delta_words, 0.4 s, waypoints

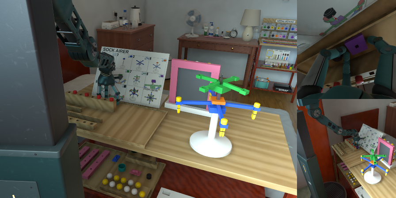R -217 536 1126, -4 99 -10, 16 -9 -98, 42, tips 0 -10 153, 59 34 153, -9 5 152. Base. Camera 1340, 1 42 91, 100 -3 0

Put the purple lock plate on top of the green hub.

R right 2 down 3 near 1 tipaway 0 close 1t500500500i497498500m501499500 B500500500
